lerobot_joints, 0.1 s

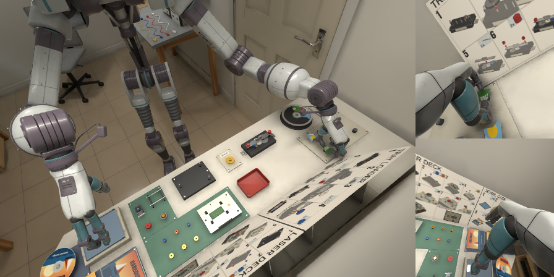R joints 59 20 -37 93 25 -93 35, 798 -92 292, 0 0 -100, 100 0 0, 119, tips 21 -14 152, 30 130 154, 6 130 155. L joints 20 34 21 74 29 -62 -5, 634 727 19, 2 1 -100, -93 -37 -2, 15, tips 24 -33 133, 26 -83 135, 8 -54 92. Torso joints 569. Base. Camera 1064 196 849, -61 5 -79, 21 97 -11
{"right_j1.pos": 58.6, "right_j2.pos": 20.1, "right_j3.pos": -36.7, "right_j4.pos": 92.5, "right_j5.pos": 24.9, "right_j6.pos": -92.7, "right_j7.pos": 35.3, "right_grip.pos": 100, "right_thumb_x.pos": 21.3, "right_thumb_y.pos": -13.5, "right_thumb_z.pos": 151.9, "right_index_x.pos": 29.9, "right_index_y.pos": 129.6, "right_index_z.pos": 153.6, "right_middle_x.pos": 5.7, "right_middle_y.pos": 130.2, "right_middle_z.pos": 154.5, "left_j1.pos": 20.4, "left_j2.pos": 34.2, "left_j3.pos": 21.1, "left_j4.pos": 74.0, "left_j5.pos": 29.0, "left_j6.pos": -62.2, "left_j7.pos": -5.3, "left_grip.pos": 13, "left_thumb_x.pos": 24.4, "left_thumb_y.pos": -32.9, "left_thumb_z.pos": 132.9, "left_index_x.pos": 25.6, "left_index_y.pos": -82.8, "left_index_z.pos": 135.0, "left_middle_x.pos": 8.3, "left_middle_y.pos": -53.8, "left_middle_z.pos": 91.7, "t1.pos": 568.8, "forward.pos": 0.0, "left.pos": 0.0, "turn_left.pos": 0.0}

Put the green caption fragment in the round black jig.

{"right_j1.pos": 58.6, "right_j2.pos": 20.1, "right_j3.pos": -36.7, "right_j4.pos": 92.5, "right_j5.pos": 24.9, "right_j6.pos": -92.7, "right_j7.pos": 35.3, "right_grip.pos": 100, "right_thumb_x.pos": 21.2, "right_thumb_y.pos": -13.5, "right_thumb_z.pos": 151.9, "right_index_x.pos": 30.0, "right_index_y.pos": 129.5, "right_index_z.pos": 153.6, "right_middle_x.pos": 5.7, "right_middle_y.pos": 130.2, "right_middle_z.pos": 154.5, "left_j1.pos": 20.3, "left_j2.pos": 34.2, "left_j3.pos": 21.1, "left_j4.pos": 74.0, "left_j5.pos": 29.0, "left_j6.pos": -62.2, "left_j7.pos": -5.3, "left_grip.pos": 11, "left_thumb_x.pos": 24.4, "left_thumb_y.pos": -35.4, "left_thumb_z.pos": 131.9, "left_index_x.pos": 25.7, "left_index_y.pos": -80.7, "left_index_z.pos": 133.9, "left_middle_x.pos": 8.3, "left_middle_y.pos": -54.3, "left_middle_z.pos": 90.2, "t1.pos": 568.8, "forward.pos": 0.0, "left.pos": 0.0, "turn_left.pos": 0.0}
